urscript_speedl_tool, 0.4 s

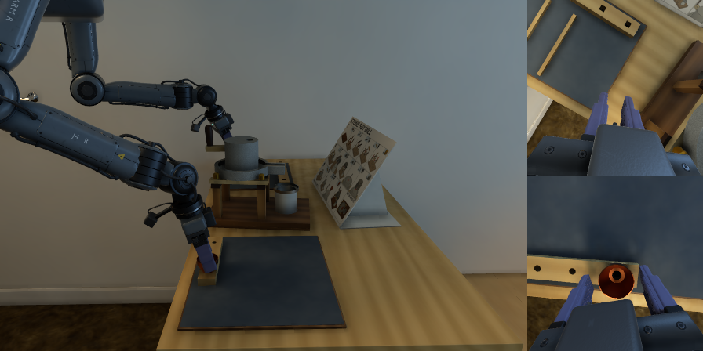R -134 467 793, 25 97 7, 27 0 -96, 70. L -118 351 1370, 39 91 16, 36 1 -93, 23. Base. Camera 528, 0 32 95, 100 1 0

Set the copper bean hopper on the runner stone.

speedl(in_tool([-0.003, 0.000, 0.007, 0.00, 0.01, -0.01]), a=5) # right
rq_move(65) # right
speedl(in_tool([0.000, 0.000, 0.000, 0.00, 0.00, 0.00]), a=5) # left
rq_move(193) # left
set_base([0.000, 0.000, 0.000])
